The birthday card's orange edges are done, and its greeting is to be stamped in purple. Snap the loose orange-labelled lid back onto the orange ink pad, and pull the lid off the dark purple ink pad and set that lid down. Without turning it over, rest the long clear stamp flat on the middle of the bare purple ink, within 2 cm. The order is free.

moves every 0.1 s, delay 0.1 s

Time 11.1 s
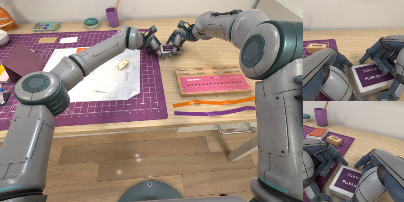C554 R523608403450587496492500600051t515499622i515595621m506536587r491531578l482532570e556538300 L516607403568573505508500400051t516501622i515405621m506464587r491468578l481468570e438570302

Lt496501500
Lt495501500
hold
hold
Lt495501500
Lt494501500
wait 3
Rt500512500i500495501 Lt494501499
hold
Rt500511500i500495501 Lt493502499
Rt500507500i500491502
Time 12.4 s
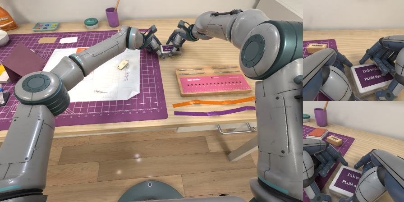C554 R523608403450587496492500600040t515509622i515591622m506536587r491531578l482532570e556538300 L516607403568573505508500400051t516501622i515405621m506464587r491468578l481468570e438570302

Rt500506500i500487501
Rt501500500i500484501
Rt501514498i502474499m500499497r500499496l501500497
Rt502530494i503465496m500498496l502499496
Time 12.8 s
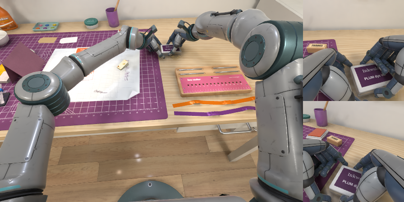C554 R523607403450587496492500600038t515507622i515584623m506536587r491531578l482532570e556538300 L516607403568573505508500400051t516501622i515405621m506464587r491468578l481468570e438570302

R500499501t502537492i503466494m500498496r500499496 L501503500
R500497501t502539492i503465494m500498496r500499496l502500496 Lt493502500
R500497500t502537492m500498496r500499496l502500496 L500502500t498489500i500505501
R500498500t502534493m500499496r500499496 Lt499489500
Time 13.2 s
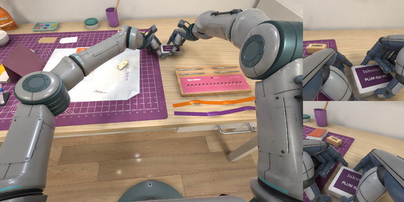C554 R523607403450587496492500600035t515508622i514582623m507534582r492530573l483531565e556538300 L516607403568573505508500400051t515501622i515405621m506464587r491468578l481468570e438570302

Rm500499496r500499496l501499496 Lt500489500i500505501
Rt502534492m500499496r500499496l500499496 Lt499490500i500509502
Rt502535492m500499496r500499496 Lt499492500i500513501
Rm500499496r500499496l500500498 Lt498498500i500511501
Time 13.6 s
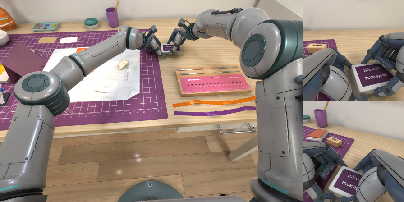C554 R523606403450587496492500600034t515508623i513582623m507532577r492529569l483530560e556538299 L516607403568573505508500400039t517492622i515413622m506464587r491468578l481468570e438570302

Rt501534492m500500496r500500496l500501498 Lt499489500i501521500m500501497r500501497l501500498
Lt500475497i503531497m500502496r500501496l502501496
Lt500466494i504537494m500502496r500501496
Rm500501498r500500497 Lt500465493m500502496r500501496l502500496
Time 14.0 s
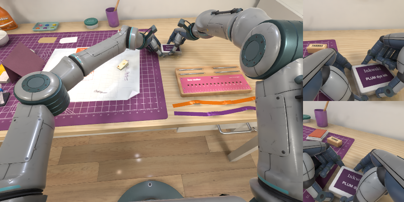C554 R523607403450587496492500600034t514508623i514582623m507532572r492529566l483531557e556538299 L516607403568573506508500400037t517493623i515418623m507465584r491469575l482469568e438570302

R500499501 Lt500465492i503536493m500502496r500501496l502500496
R500497501 Lt500467493m500502496r500501496
R500495501 Lm500501496r500501496l501501496
R500494501 Lm500501496r500501496l500501496
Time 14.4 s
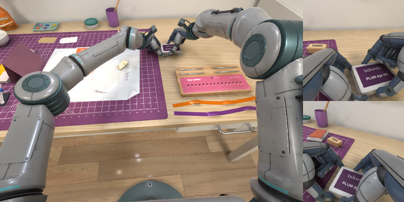C554 R523606403450587495491500600034t513508623i514582623m507533571r492529564l483531557e556538299 L516607403568573506508500400035t517493623i514418623m507467580r492470572l484469563e438570302

R501494501 Lm500501496r500501496
R501493501 Lt499467493m500501496r500501496l500500497
R500495501 Lm500501496r500500496
R499498500
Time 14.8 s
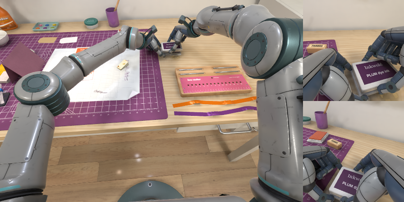C554 R523603403450587496492500600034t513508623i514583623m507533571r492529564l483531557e555537299 L516607403568573506508500400034t517493623i513418623m507469575r492472568l483470558e438570302

R500500500 Lt499483498i503518499m500500499r500500499
Lt500499500i501500500m500500502r500500502l500500501
Lt500502500i500498500
Lt499505500i499497500
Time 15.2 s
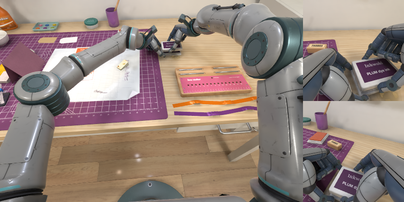C554 R523603403450587496492500600034t513508623i514583623m507533571r492529564l483531557e556537299 L516608403568573506508500400036t518494623i514416623m507469574r492471568l483470558e438570301

Lt499510499i500490498m500499504r500499503l500500503
Lt497514499i501484497m500497507r500499506l500499507
Lt496513498i502485497m500497508r500498507l500499507
Lt495509499i501494499m500497507r499498506l500499507
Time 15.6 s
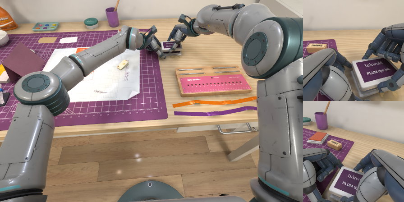C554 R523603403450587496492500600034t513508623i514583623m507533571r492529564l483531557e555537299 L516608403568573506508500400057t518507622i515402620m507467581r492470573l483469564e438570301

Lt495504498i501501500m500497505r499499503l500500502
Lt495501499r500499502l499499505
Lt495499499m499499502l500499502
Lt496497500r500500501l500499502
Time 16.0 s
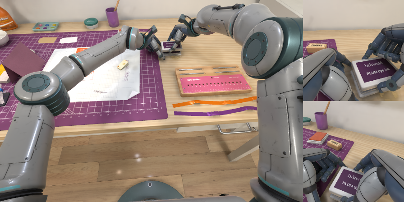C554 R523603403450587496492500600034t513508623i514583623m507533571r492529564l483531557e555537299 L516608403568573506508500400062t516510620i516403620m506464586r492469577l482468569e438570302

Lt496496501l500499502
Lt496495501
Lt496495501
Lt496495500
Lt496495500
hold
Lt496496500
Lt495497500
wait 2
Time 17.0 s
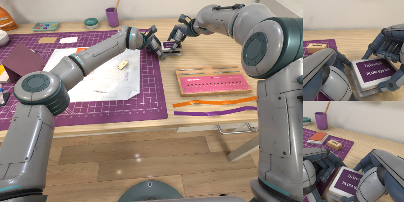C554 R523603403450587496492500600034t513508623i514583623m507533571r492529564l483531557e555537299 L516607402568573505508500400056t515504622i516403620m506464586r491469578l482468570e438570302

Lt495498500
hold
hold
Rt504534492m500500499 Lt495498500
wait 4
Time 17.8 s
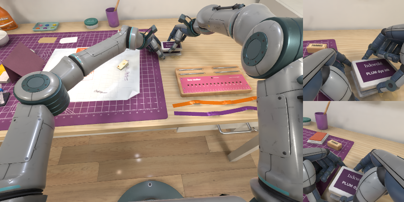C554 R523603403450587496492500600034t515508623i513583623m507533570r492529564l483531557e555537299 L516607403568573505508500400056t515504622i516403620m506464586r491469578l482468570e438570302

hold
hold
hold
Rt501534492
hold
hold
Lt494499500
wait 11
Rt500534492i505463493
hold
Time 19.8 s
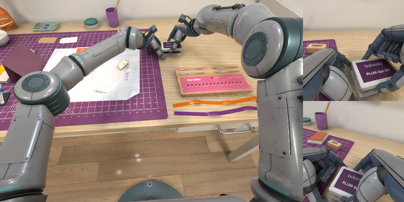C554 R523603403450587496492500600034t514508623i513583623m507533570r492529564l483531557e555537299 L516607403568573505508500400056t515504622i516403620m506464586r491469578l482468570e438570302

R501497500
R503491500
R512489501 L499498500
R524490502 L496489500
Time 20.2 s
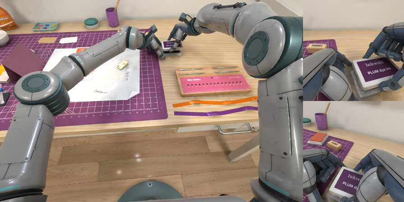C554 R524600403450587496492500600034t512508623i513582623m507533570r492529564l483531557e557536298 L516607403568573505508500400056t515504622i516403620m506464586r491469578l482468570e438570302

R531493503 L491480500t496499499
R533495503 L486474499t503499500
R529498502 L483476498t505500500
R521499501 L484480499
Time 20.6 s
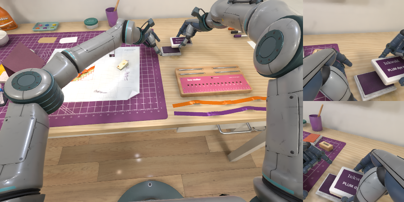C554 R537597404450586496492500600034t512508623i513582623m507533570r492529564l483531557e563537298 L512599402568573506508500400054t511503622i516403620m506464586r491469578l482468570e433565300

R512500501 L488488500
R505499501 L495494499
R501500500
L500500500
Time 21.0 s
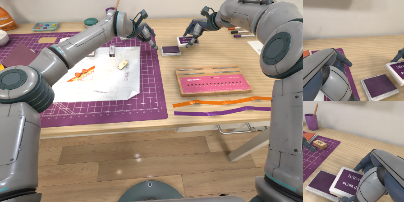C554 R542597405450586496492500600034t512508623i513582623m507533570r492529564l483531557e565538298 L508594402568573506508500400055t514503622i516403620m506464586r491469578l482468570e431564299

hold
Rt503534493
hold
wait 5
Ri506465494
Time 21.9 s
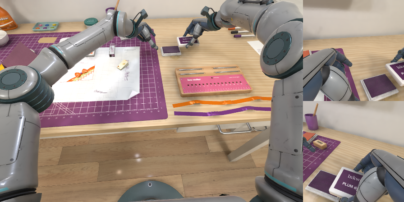C554 R542597405450587496492500600035t512507623i513582623m507533570r492529564l483531557e565538298 L508594402568573506508500400055t515503622i516403620m506464586r491469578l482468570e431564299

hold
hold
Rt504536492
Rt506536491
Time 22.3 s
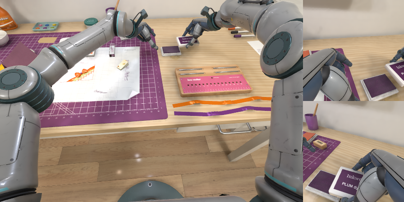C554 R542597405450587496492500600034t511508623i518582623m507533570r492529564l483531557e565538298 L508594402568573506508500400055t515503622i516403620m506464586r491469578l482468570e431564299

hold
Rt507535492i501465493
hold
hold
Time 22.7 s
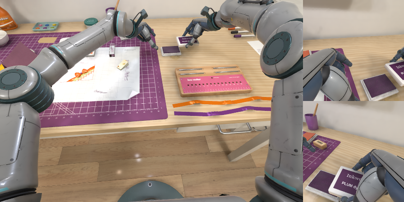C554 R542597405450587496492500600034t515508623i516582623m507533570r492529564l483531557e565538298 L508594402568573506508500400055t515503622i516403620m506464586r491469578l482468570e431564299

hold
hold
hold
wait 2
R507503500 L496499499500497500500t501489500i500503501
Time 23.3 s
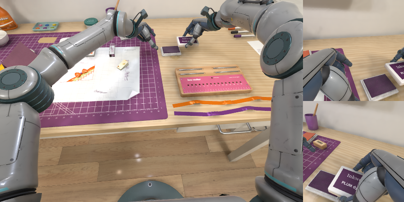C554 R542597405450587496492500600034t516508623i515582623m507533570r492529564l483531557e565538298 L508594402568573506508500400055t515503622i516403620m506464586r491469578l482468570e431564299

R514507500 L492498497500493500500t501488500i500505501
R521512500 L487497495500488500500t500489500
R523515500500499500500 L483496494500484500500t500498500i500505501
R519515500e507510504 L481496493501483499500t499500500i500507502
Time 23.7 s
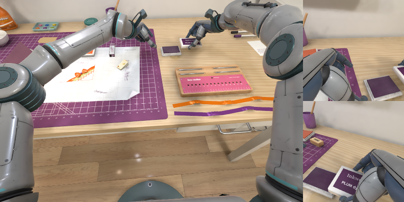C554 R549601405450587496492500600034t516508623i515582623m507533570r492529564l483531557e570541299 L503593401567573515521500402041t515492622i516407621m506464586r491469578l482468570e426558296

R512513500 L480496493501482499500i500507502
R506512500 L479496493500481499500t500499500
R504510500 L481496493500481499500
R503510500t502535492 L482498493500482500500t500498500i499501500
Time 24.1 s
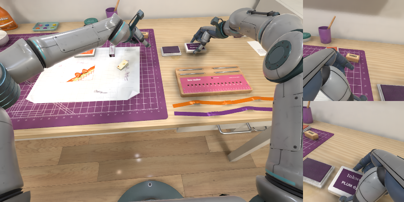C554 R553607405450586495491500600034t516508623i515582623m507533570r492529564l483531557e571544301 L494591398561572533547501412038t515492622i516414623m506464586r491469578l482468570e421550292

R501510500t501527496i502473497 L481498493500482500500t500502500i499501500
R500506500t500509499i500491500r500500499 L480499493500481499500t500494500i500510501m501500499r500500498l501500500
Rt500499500i500501500r500499500 L481500494500481499500t500499500i500501500m500500501r500500499l500500501
Rt500496500i501503500r499500500 L482501494500482500500t501492499i501508500m500500499r500500498l501500500
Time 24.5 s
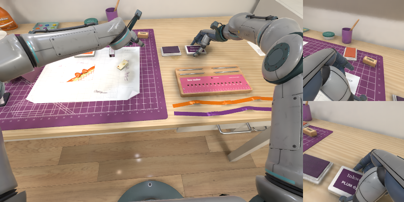C554 R554609405450586495491500600035t516508623i514583623m507533570r492529564l483531557e571545301 L485591396550571549569501428033t515490622i515419623m506464586r491469578l482468570e421545290

R499503500t500494500i501504500r500500499 L482501494501482500500t500502500i500496500m500500501r500500501l500500501
Rt498484499i501515497m500501508r500501505l500500506 L481502494501481500500t500502500i499496500r500500501
R499501500t497482498i500516496m500501511r500501506l500500508 L482503494500481500500r500500501
R500494500t496484497i500511497m500502512r499502510l500499508 L482504494500481500500r500500499
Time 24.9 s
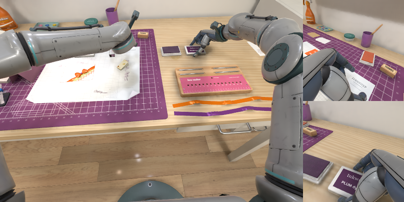C554 R554609405450586495491500600050t517498623i515593621m507533574r492529567l483531559e571545301 L477591394535570562586501449033t515489622i515417623m506464587r491469579l482468570e424541289

R500486499t497487497i500506498m500503508r499502507l500501507 L482505494500481500500r500500499
R501478497t499497500i500503499m499502506r499502506 L482504494500482500500i500499500
R502476493500500502500t501503501m499502504l500502505 L482505494500482500500
R506473486499500505500t501506502l500501502 L482506495500481499500
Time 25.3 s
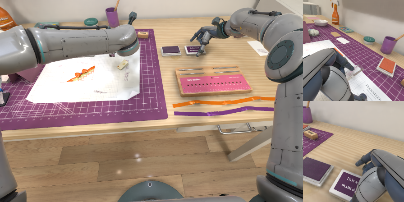C554 R554602404450586496491500600070t514485620i515603619m506536585r491531576l482531567e572540298 L468593391517570570597501475035t515490622i515416623m506464587r491469578l482468570e429539289

R510470479499500508500r500500501l500501502 L483507495500481499500
R512468475499500509500m500500501l500500502 L483507495500482500500
R510470475499499508500 L484506495500484500500
R508478482499499506500 L488505497500488500500
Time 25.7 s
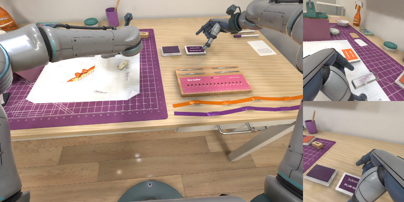C554 R558589395440580495491500600065t515490622i515604618m506536586r491531578l482532570e579531289 L459596389499569572600500502035t515490622i515415623m506464587r491469578l482468570e434539291

R505486488499500504500 L491504498500492500500
R503493494 L496502499500496500500
R501497498500499501500
hold
